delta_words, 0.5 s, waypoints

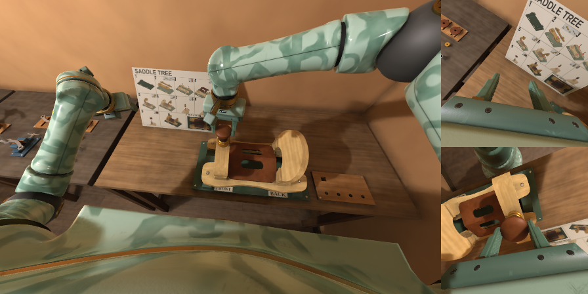R 11 383 317, 0 100 0, -98 0 19, 54. L -353 379 410, -16 79 60, 96 0 27, 62. Base. Camera 654, 0 84 55, 100 0 0

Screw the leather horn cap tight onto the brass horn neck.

R up 1 cw 15 close 4 L right 0 B500500500
